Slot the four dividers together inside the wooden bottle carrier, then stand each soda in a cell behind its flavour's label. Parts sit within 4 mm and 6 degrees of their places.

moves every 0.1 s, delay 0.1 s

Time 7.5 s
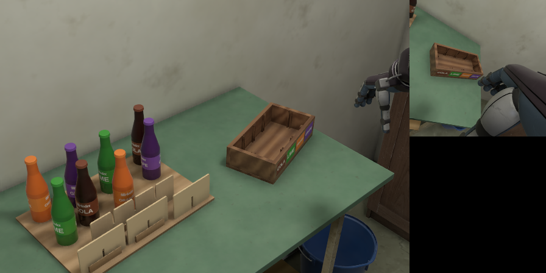C535 R584648480500600500470500595081t513490603i518589604m503590605r489590602l476588586e657619446

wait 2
Ri501500500r500491501l500498501
Rm501500500r500464495l502480506
Ri502500500m502500500r502446473l505455497
Rr502456456l506448473
Rl504466460
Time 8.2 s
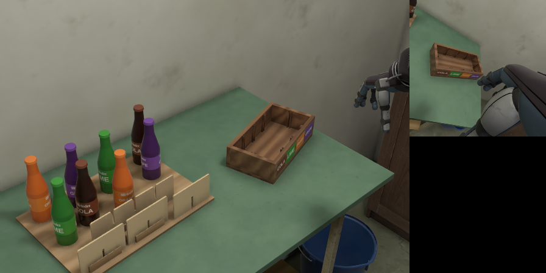C535 R584648480500600500470500595081t513490603i519589604m505590605r490543588l479555589e657619446

hold
R499500500l500500487
Rr500500498l501500498
R499499499r500500498l500500498
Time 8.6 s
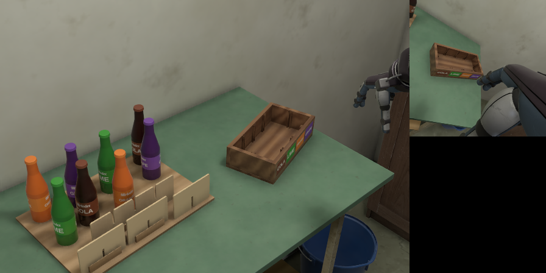C535 R584648480500600500470500595081t513489603i520589604m505590605r491533559l482532552e657619446

R500495499e500495500
R500490499r500500498e500490500
R500485500e500484500
R499481500e500481500
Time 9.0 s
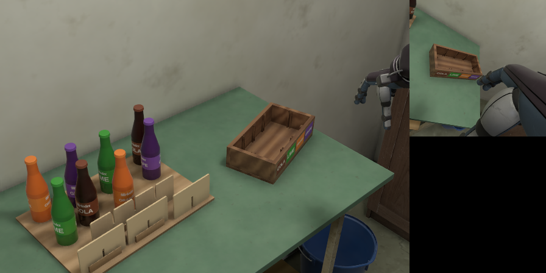C535 R584644480500600500470500595081t513489603i520589604m505590605r491533557l482532550e657616446

R499477500r500500499e499479500
R499473499e498478499
R499474499e499478499
R499477500e500478500
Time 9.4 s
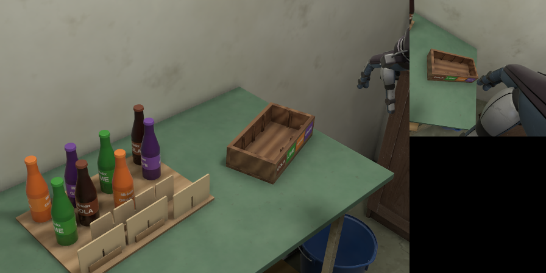C535 R584634480500600500470500595081t513489603i520589604m505590605r491533556l482532550e657607446

R500479500e500478500
R500478500e500478500
R500478499e500478501
R499478499e500478501
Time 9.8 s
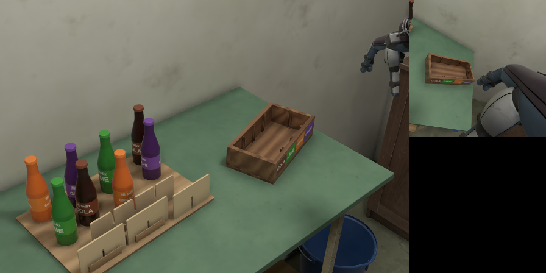C535 R584625480500600500470500595081t513489603i520589604m505590605r491533556l482532550e657598446

R499478500e500478500
R499478500e500478500
R499478500e500478499
R499479499e500478500
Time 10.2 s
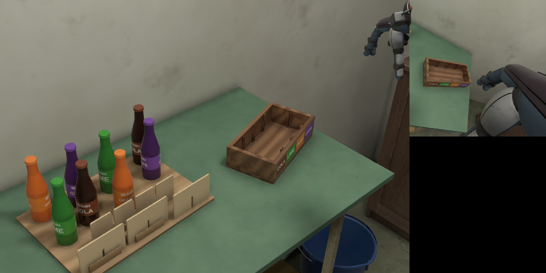C535 R584616480500600500470500595081t513489603i520589604m505590605r491533556l482532550e657589446

R499478499e500478500
R500479500e501478501
R500478500e500478500
R500478500e500478500
